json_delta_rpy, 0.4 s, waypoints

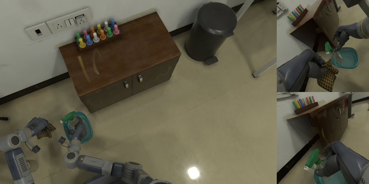R 565 42 250, 75 30 -59, 33 -94 -6, 44, tips 15 7 125, 15 88 127, 6 44 73, -10 41 65, -21 39 59. L 578 173 293, 0 0 -100, -59 81 0, 2, tips 17 -37 125, 22 -55 127, 2 -53 128, -12 -47 122, -28 -49 109. Base. Camera 223 -157 1479, 28 -17 -95, -41 -91 4

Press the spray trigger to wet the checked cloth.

{"right": {"position": {"x": 27.4, "y": 10.5, "z": -34.7}, "rotation": {"roll": -0.1, "pitch": -0.1, "yaw": 0.2}, "grip": 0.47, "thumb": {"thumb_x": 0.1, "thumb_y": -0.8, "thumb_z": -1.4}, "index": {"index_x": 0.0, "index_y": 1.1, "index_z": -1.5}, "middle": {"middle_x": 0.0, "middle_y": -0.2, "middle_z": 1.5}, "ring": {"ring_x": 0.0, "ring_y": -0.4, "ring_z": 1.4}, "little": {"little_x": -0.3, "little_y": 0.0, "little_z": 1.1}}, "left": {"rotation": {"roll": 0.0, "pitch": 0.0, "yaw": 0.2}, "grip": 0.00, "thumb": {"thumb_x": 3.0, "thumb_y": -33.9, "thumb_z": -16.8}, "index": {"index_x": -3.3, "index_y": 23.0, "index_z": -10.4}, "middle": {"middle_x": 3.5, "middle_y": 14.5, "middle_z": -7.9}, "ring": {"ring_x": 0.2, "ring_y": -0.1, "ring_z": -0.4}, "little": {"little_x": 0.1, "little_y": -0.3, "little_z": 0.0}}, "base": {"forward": -0.3, "left": 0.7, "turn_left": 0.0}}
